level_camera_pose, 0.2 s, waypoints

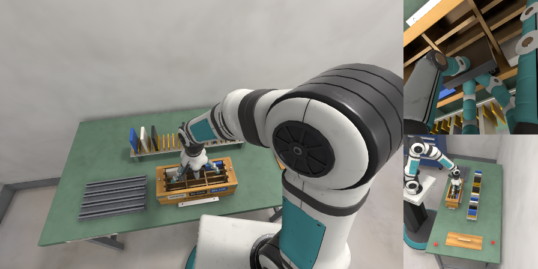R -28 686 350, 0 100 1, -21 -1 98, 11, tips 0 -15 145, 95 -31 143, 7 10 143, -9 9 143, -89 -29 145. Base. Camera 826, 0 79 62, 100 0 0
R493672338500600501479499598011t500500500i500500500m500500500r500500500l500500500 B500500500

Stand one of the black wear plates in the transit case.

R493675338500600502479498598000t500513492i505498496m502493498r501492496
